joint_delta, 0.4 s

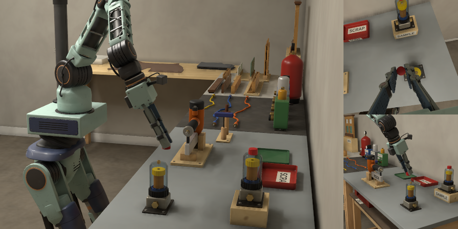R joints 23 35 -38 93 56 57 89, 491 -386 198, 45 5 -89, 10 -99 0, 24. Torso joints 400. Camera 877 -1858 636, -23 94 -23, 97 24 1

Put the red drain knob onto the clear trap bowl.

R551541505457519510489495
